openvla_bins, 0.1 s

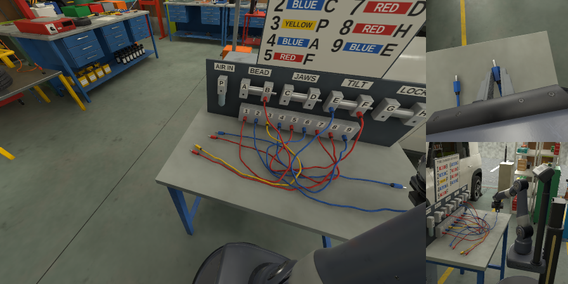R 633 204 461, 57 64 52, -17 71 -69, 16. Base. Camera 531, 0 -69 -73

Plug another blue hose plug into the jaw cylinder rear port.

122 115 123 128 118 119 0 128 128 128
